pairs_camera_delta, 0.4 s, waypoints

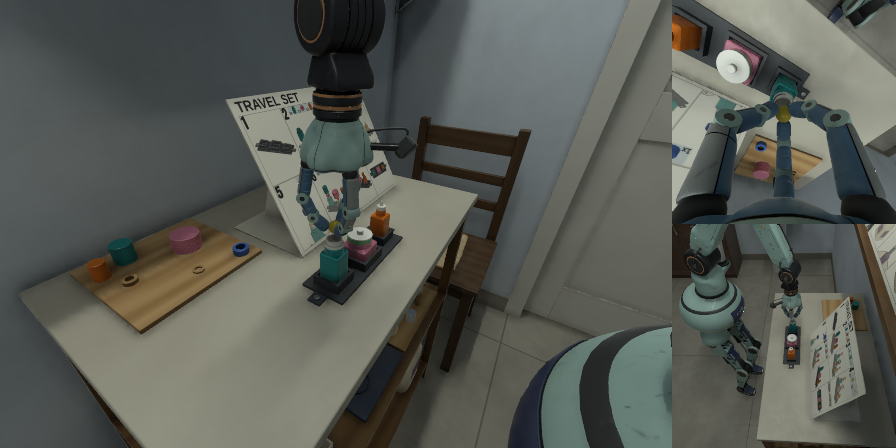R -1 -3 449, -2 86 51, -56 41 -72, 15, tips 0 -16 147, 13 7 146, -14 8 147. Base. Camera 1144, 1 -86 -50

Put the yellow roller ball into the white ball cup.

position x=-1 y=+15 z=+10 rotation rx=+0.0 ry=+0.0 rz=-0.1 grip=-15 thumb thumb_x=+0 thumb_y=+5 thumb_z=-2 index index_x=-7 index_y=-4 index_z=-4 middle middle_x=+7 middle_y=-4 middle_z=-4
